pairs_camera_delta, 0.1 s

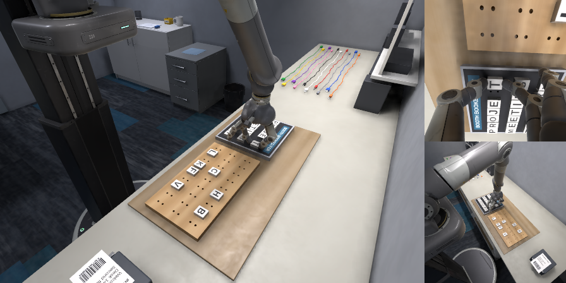R 163 -1 894, 3 76 65, -81 -36 46, 28, tips 0 -28 176, 30 97 176, 0 24 178, -30 95 176. Camera 1373, -2 -80 -60

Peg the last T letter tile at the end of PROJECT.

position x=+0 y=+0 z=+0 grip=+3 thumb thumb_x=+0 thumb_y=-2 thumb_z=+0 index index_x=+0 index_y=+0 index_z=+0 middle middle_x=+0 middle_y=+2 middle_z=+0 ring ring_x=+0 ring_y=+0 ring_z=-1
